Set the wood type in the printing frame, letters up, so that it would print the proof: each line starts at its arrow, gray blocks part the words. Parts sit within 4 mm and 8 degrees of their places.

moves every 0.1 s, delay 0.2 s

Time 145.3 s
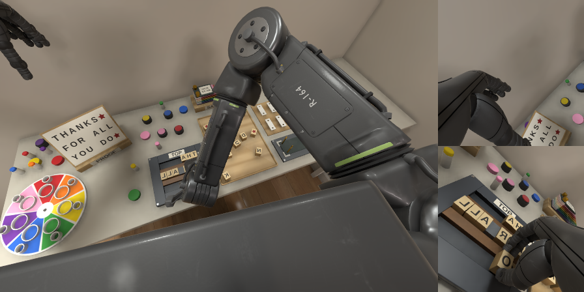C561 R480636295500600500468500595022t512522604i520555605m506556605r491535547l482535543e521543319 L415549324500600500522500402080t513510603i518411604m503410605r489410602l476412586e380515237 E487561

R503505500
hold
hold
hold
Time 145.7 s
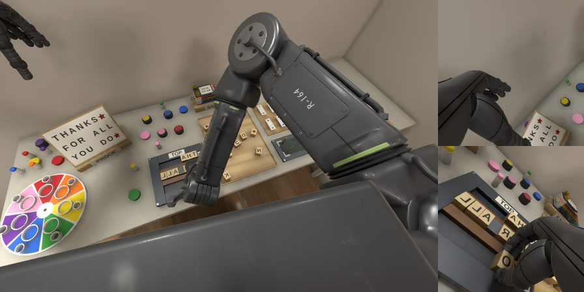C561 R481638295500600500468500595022t512522604i520555605m506556605r491535547l482535543e521545320 L415549324500600500522500402080t513510603i518411604m503410605r489410602l476412586e380515237 E487561

R501500499r500501500
Rt501506499i500497499m500497499
R501501499t500499500i500501500m500501500r500499500
Rr500499500
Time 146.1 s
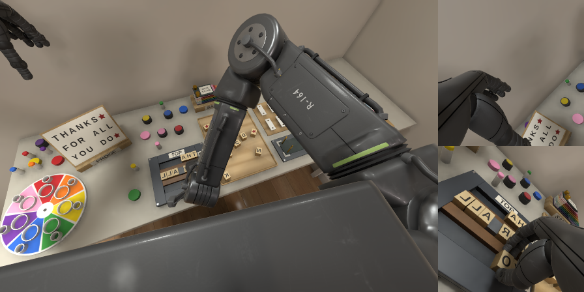C561 R481638295500600500468500595022t512522604i520555605m506556605r491536547l482535543e521546320 L415549324500600500522500402080t513510603i518411604m503410605r489410602l476412586e380515237 E487561

R501500499t500498500i500502500m500502500
R501495500t500498500i500502500m500503500
R501489500t500497500i500504500m500504500
R502480500i500504500m500504500r500500501l500500501
